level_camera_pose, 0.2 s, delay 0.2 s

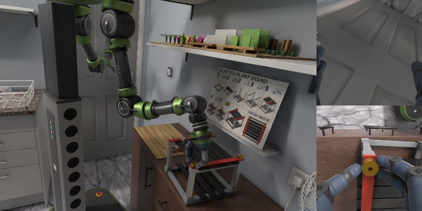R 185 458 689, -5 100 8, -49 -9 87, 22, tips 0 -21 146, 12 19 147, -12 18 147. L -469 360 1947, 1 88 48, -74 33 -59, 126, tips 0 75 145, 12 -74 147, -12 -74 147. Base. Camera 1471, 3 32 95, 100 -8 0
R546615422495600508451491587022t500500500i500500500m500500500 L383590737501588548426533441126t500500500i500500500m500500500 B500500500

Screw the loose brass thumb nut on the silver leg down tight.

R546615422499600508487492599002t500511496i500491497m500491497
